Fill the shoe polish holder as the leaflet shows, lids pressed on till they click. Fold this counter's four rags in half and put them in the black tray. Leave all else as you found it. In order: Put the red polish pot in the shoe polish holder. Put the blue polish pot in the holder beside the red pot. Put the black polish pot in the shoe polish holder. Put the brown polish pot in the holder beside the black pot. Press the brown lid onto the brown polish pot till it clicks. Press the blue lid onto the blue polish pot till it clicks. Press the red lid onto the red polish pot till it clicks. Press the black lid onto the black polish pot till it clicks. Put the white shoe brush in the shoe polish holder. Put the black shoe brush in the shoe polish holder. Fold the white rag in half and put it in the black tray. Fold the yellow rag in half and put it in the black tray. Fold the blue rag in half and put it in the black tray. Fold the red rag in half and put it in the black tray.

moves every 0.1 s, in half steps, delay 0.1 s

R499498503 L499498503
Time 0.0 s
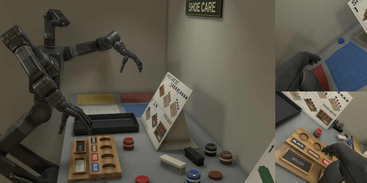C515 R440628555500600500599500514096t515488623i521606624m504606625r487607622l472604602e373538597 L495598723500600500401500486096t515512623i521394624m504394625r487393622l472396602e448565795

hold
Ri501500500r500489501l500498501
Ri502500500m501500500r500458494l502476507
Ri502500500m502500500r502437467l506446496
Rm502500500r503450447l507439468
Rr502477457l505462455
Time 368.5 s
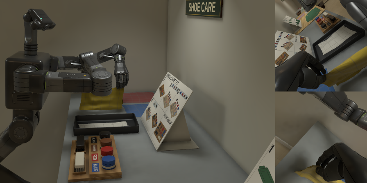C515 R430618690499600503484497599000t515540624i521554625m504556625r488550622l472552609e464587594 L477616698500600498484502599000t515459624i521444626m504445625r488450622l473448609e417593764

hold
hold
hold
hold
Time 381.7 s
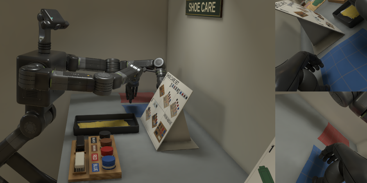C515 R493639709500600501483498599049t515515624i521579625m504579625r487579622l473581610e462593617 L540639709501600498483502598049t515485624i521422626m504421625r487421621l473419609e464596750

hold
R498502496 L499500498
R498506496 L499504498
R498514496 L501512497
R499518498 L501518497
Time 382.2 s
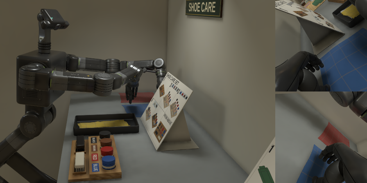C515 R493640709500600502483498599049t515515624i521579625m504579625r487579622l473581610e462594617 L540640709500600498483502598049t515485624i521422626m504421625r487421621l473419609e464597750

R499524498 L501522497
R496526497 L501524497
R496524497 L502524499
R498522496 L502524499
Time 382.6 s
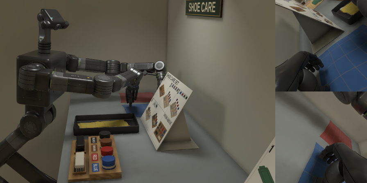C515 R493645709500600501483499599049t515515624i521579625m504579625r487579622l473581610e462596617 L541645709500600498483502598049t515485624i521422626m504421625r487421621l473419609e464598748

R499522498 L502522499
R499522498 L501520497
R499518498 L498518496
R498514496 L496514497
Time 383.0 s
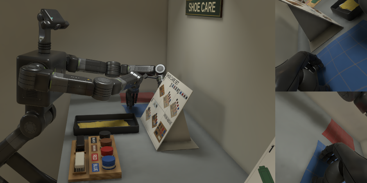C515 R493650708500600501483498599049t515515624i521579625m504579625r487579622l473581610e461599618 L542650709501600498483502598049t515485624i521422626m504421625r487421621l473419609e465600746

R496510497 L497510499
R496506497 L497504499
R497502499 L497502499
R497500499t500502500i500498500m500498500r500499500l500499500 L496500497t500499500i500501500r500502500l500501500
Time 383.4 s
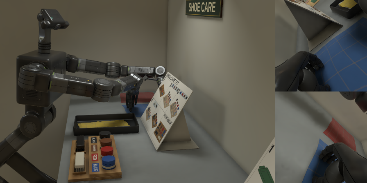C515 R493652708500600502483498599049t515515624i521579625m504579625r487579622l473581610e461601618 L542652709500600498483502598049t515485624i521422626m504421625r487421621l473419609e465601746

R498500501t501506500m500499500r500495500l500495500 L498500496t500494500i500503500m500502500r500507500l500507500
R496500502t500503500m500499500r500498500l500499500 L499500494t500497500r500502500l500501500
R497500504t500506499i500498500r500495500l500496500 L499500494t501492499i499504499r500505500l500504500
R497500504t501515498i499493500m500496500l500497500 L498500492t501480496i499509498m500505498l500504500
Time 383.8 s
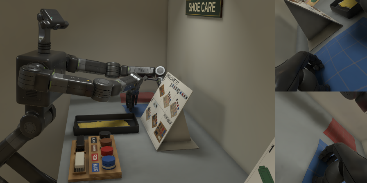C515 R493652709500600501483499599047t515516625i521577625m504577625r487576622l473578610e461601618 L542652709501600499483502598046t515485625i521424626m504423625r487425621l473422610e465601745

R497500504t500501500i500496500r500498500l500497500 L498500492t503467492i499515497m500508498r500504500
R497500504i500496500m500496500r500498500l500497500 L498498492t503466489i500517496m500511498r500503500l500504500
R496500505t500502500m499500500r500497500l500496500 L498496492t502478492i500514497m500510499r500505500l500505500
R497500504t501517497i500492499m500497500r500496500 L499496494t500495499i500506499m500507499r500507500l500507500
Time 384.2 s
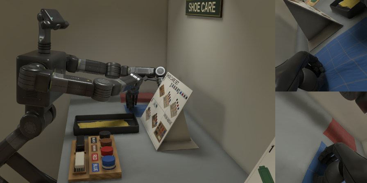C515 R493652710500600501483499599038t515519624i521572625m504573625r487572622l473574610e460601619 L542652708500600498483502598000t517452616i521440622m504432623r487429621l472428610e465602745

Rt503530492i499486497m500494499 L499496494t499506504i500502501m500503501r500508500l500507500
Rt503534489i499484496m500492498r500497500l500498500 Lt499508505r500507500l500507500
Rt502517494i500490497m500493498r500495500l500495500 Lt499510504i500499501r500505500
Rt500499502i500498500m500496500r500494500l500493500 Lt499508503m500501501r500504500l500504500
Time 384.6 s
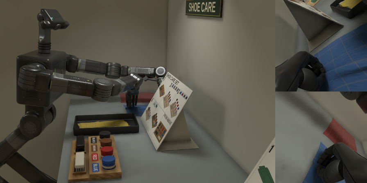C515 R493653710500600501483499599002t517546618i520560623m504567623r488568622l472571610e460601620 L542652707500600498483502598003t516457620i521442623m504437624r487438621l472436610e465602744

Rt499494504i500499501m500499501r500495500 Lt499506502i500499501r500503500l500503500
Rt499493504m500500501r500496500l500496500 Lt499505502i500498501
Rt499494503i500500501
R498496496t499492502i500504501m500502501r500502500l500502500 Lr500501500l500501500
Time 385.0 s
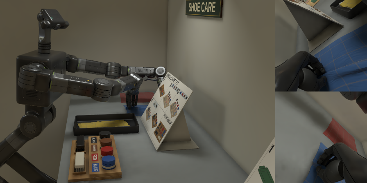C515 R493652710500600502483498599007t516539622i521559624m504565624r488561622l472563610e460601620 L542652707501600498483502598012t515465623i521440625m504437625r487442621l472440610e465602744

R499496494t499490502i500506501r500504500l500504500 Lt500502501
R498496492t499484502i500513501m500508501r500509500l500511500
R500496491t500492502i500505501m500501501r500504500l500504500
R500498491t500488501i500508500m500505500r500508500l500507499 Lt500501500
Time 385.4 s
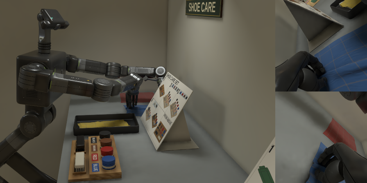C515 R493652710500600502483498599025t515528624i521568625m504570625r487568622l472571610e460601619 L542652707501600498483502598013t515466624i521440625m504437625r487443621l472441610e465602744

R500498491t500493500i500502500m500501500r500503500l500502499
R500498491t500487500i500507500m500507500r500508500l500507500
R499498489t500492500i500501500m500501500r500501500l500501500
R498498492t500488500i500506500m500506500r500506500l500506500e502494495
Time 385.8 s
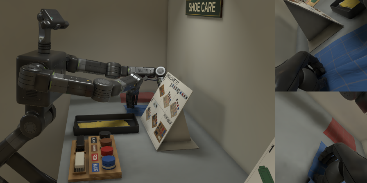C515 R493652708500600501483499599042t515517624i521574625m504574626r487575622l472576609e461601618 L542652707501600498483502598013t515466624i521440625m504437625r487443621l472441610e465602744

R498498492t500493500i500503500m500503500r500502500l500503500 Lt500501500
R498498492t500488499i500508500m500508500r500508500l500508500
R500498491t500494499i500503500m500503500r500503500l500503500
R500498491t500490499i500507500m500507500r500508500l501507500
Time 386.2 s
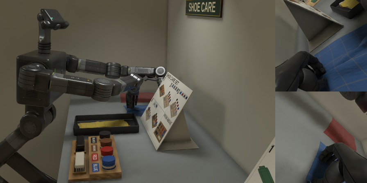C515 R493652707500600501483499599056t515509624i521579625m504580626r487580622l472582609e461600617 L542652707501600498483502598014t515467624i521440625m504437625r487443621l472441610e465602744

Rt500490500i500508500m500508500r500508500l501507500
Rm500507500
R498498496t500501501
Rt500506501l500501500
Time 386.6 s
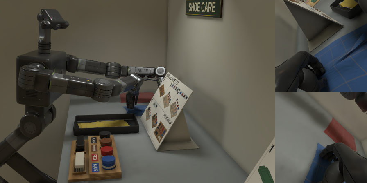C515 R493652706500600501483498599073t515499624i521587625m504587626r487588622l473590609e461600616 L542652707501600498483502598014t515467624i521440625m504437625r487443621l472441610e465602744

Lt500501501
Rt500508501i500496500m500498500r500495500l500495500
Rt501515500i500492500m500495499r500493500l500494500
R496498502t501519499i500490500m500494499l500495500
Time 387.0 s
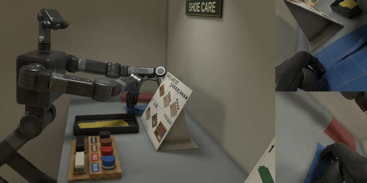C515 R493652706500600501483499599067t515505625i521586625m504587625r487586622l473586610e461600615 L542652707501600498483502598014t515467624i521440625m504437625r487443621l472441610e465602744

R496498505t500499500i500504500m500502500r500504500l499501499 Li500500501r500501500l500501500
R497498506t500492500l499507499
R497498506t500488500 Lt500501500
R499498503t500491499 Lm500501500r500501500
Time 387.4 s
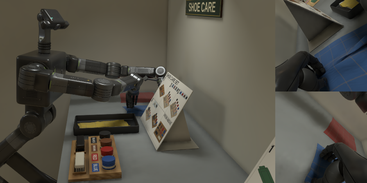C515 R493652707500600501483499599063t515508625i521587626m504587625r487587622l472589609e461600616 L542652707501600498483502598013t515467624i521439626m504437625r487444621l472442610e465602744

R498498501 Ll500501500
hold
Rt500502500
R499494498t500504500i500499500r500497500l501497500 L497496499
R499490498t500510501i500496500m500498500r500494500l501494500
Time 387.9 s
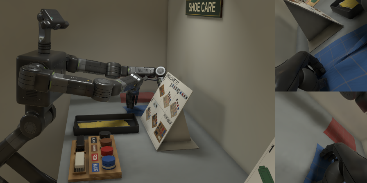C515 R493652708500600501483498599070t515503624i521588625m504588625r487588622l472590609e461600617 L542652707501600498483502598013t515467624i521440626m504438625r487444621l472443610e465602744

R497486499t500505500m500496500r500497500l500496500
R496484500t500509500i500491500m500490500r500493500l500493500
R496484502t500511500i500488500m500488500r500489500l500489500
R497484504t500511500i500488500m500488500r500488500l500488500
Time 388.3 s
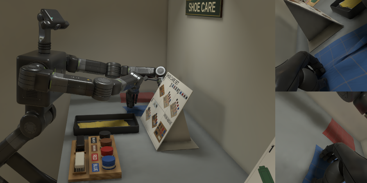C515 R493650708500600502483498599053t515512624i521581625m504581625r487581622l473582609e461599617 L542652707500600498483502598014t515467624i521439626m504438625r487444621l472443610e465602744

R497484506504502500500t500510500i500488500m500488500r500487499l500488500 Lt500499500
R494488510509506500500t500510500i500488500m500488500r500489499l500493500
R492492511512510501500t500510500i500494500m500495500r500494500l500495500
R491494514514512502500t500503500i500495500m500495500r500496500l500496500
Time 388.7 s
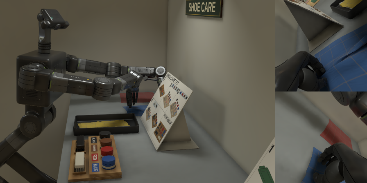C515 R493648710500600505485495599025t515525625i521565626m504565625r487565621l473568609e461599617 L542652707501600498483502598013t515467624i521439626m504438625r487444621l472443610e465602744

R492496515514514502500t500504500 L496498497i500501499
R493496517514514502500t500507498i500495499m500497499
R493498517513512500500t500501500i500499500m500499500 Lt500502500i500498500m500499500r500493500l500494500
R492498515514512502500t500501500i500501500 Lt500509500i500491500m500493500r500492500l500488500
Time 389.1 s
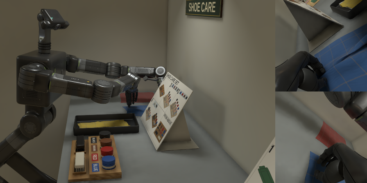C515 R492647714500599514494486599014t515532624i521561625m504562625r487563621l472565609e461602614 L542652707501600498483502598012t515467624i521440625m504438625r487444621l472442610e465602744

R492502515512510501500 Lt500511500i500489500m500491500r500487500
R492502515507506501500 Lt500510500i500492500r500490500l501492500
R493504517 Lt500507500r500493500l501494500
R495508516
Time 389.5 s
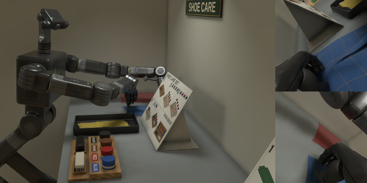C515 R491648717500598521500479598015t515532624i521562625m504562626r487563621l472565609e461604613 L542652707501600498483502598032t515476624i521430625m504430625r487430621l472430610e465602744

R496510513 Lt501503500
R496512509
R497510504 Lt501502501
R497510499
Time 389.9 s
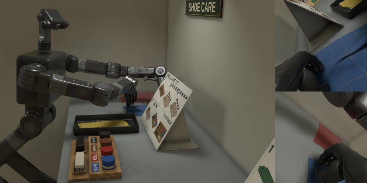C515 R490650720500598520500480598015t515532624i521562625m504562626r487563621l472565609e460606616 L542652707501600498483502598035t515479624i521430625m504429625r487429622l473427610e465602744

Lt500501501
R498502501
R497500504t500499500 Lt500500501
R496500509
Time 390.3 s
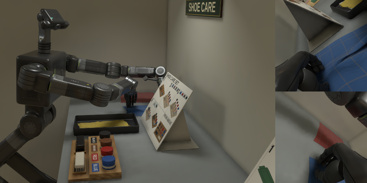C515 R490651720500598520500480598016t515531624i521562625m504562626r487563621l472565609e459606617 L542652707501600498483502598035t515479625i521430625m504429625r487429622l473427610e465602744

R493500513 Lt501499500
R493502517e498496517
R493502522t501503500 Lt501499499
R492502524
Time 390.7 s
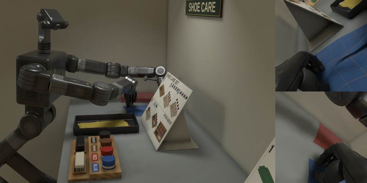C515 R490651722500598520500480598020t514527625i521562625m504562626r487563621l472565609e459606619 L542652707501600498483502598034t515478625i521430625m504429625r487429622l473427610e465602744

R490504525t502506500
R490504525t502507499
R490504525t502508499 Lt501499500
R489504526t503509498 Lt501498500
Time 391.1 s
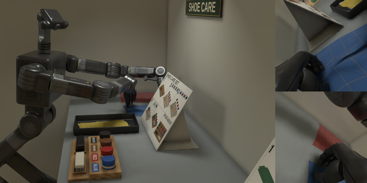C515 R489651727500598520500480598019t514528625i521562625m504562626r487563621l472565609e459605623 L542652707501600498483502598034t515478624i521430625m504429625r487429622l473427610e465602744

R492502524t502506499
R492500524
R493500522
R492500520t501503499
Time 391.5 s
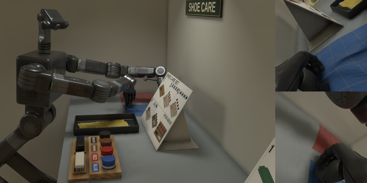C515 R488651732500598520500480598013t516534624i521562625m504562626r487563621l472565609e457605628 L542652707501600498483502598033t515477624i521430625m504429625r487429622l473427610e465602744

R494500514t501502499
R495500512t500501499 Lt500499500
Rt500499500
hold
